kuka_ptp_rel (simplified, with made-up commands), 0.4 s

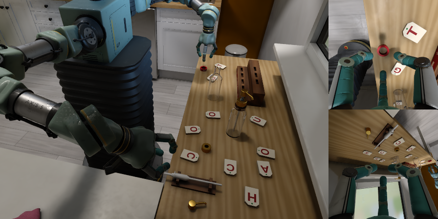R joints 22 104 -35 94 -55 61 45, 424 -512 232, 49 47 -74, -24 88 41, 29, tips 0 -25 146, 18 11 145, -18 11 146. L joints 94 63 -107 106 -120 92 44, 452 366 88, 0 1 -100, 89 46 1, 55, tips 0 36 147, 30 -17 146, -31 -18 146. Torso joints 363. Base. Camera 513 -875 701, -19 74 -64, 97 24 0

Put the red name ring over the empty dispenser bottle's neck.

R: PTP_REL {A1 0.83, A2 -1.15, A3 -1.98, A4 3.06, A5 -6.00, A6 -5.59, A7 -14.82}
R: GRIP(33.4)
L: PTP_REL {A1 -0.76, A2 -0.18, A3 0.06, A4 -0.15, A5 -0.14, A6 -0.65, A7 0.42}
L: GRIP(55.6)
